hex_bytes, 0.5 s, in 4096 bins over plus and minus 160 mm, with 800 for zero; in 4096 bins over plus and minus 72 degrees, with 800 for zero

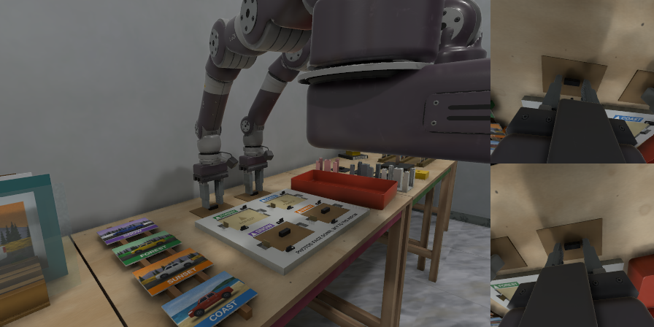R 24 274 880, 0 100 -1, 73 0 69, 40. L -108 273 755, 1 100 0, 75 0 66, 40. Base. Camera 300, -1 20 98, 100 3 0

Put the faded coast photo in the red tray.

76A7E373580080080093B6EA78466D806803A1293B800800800
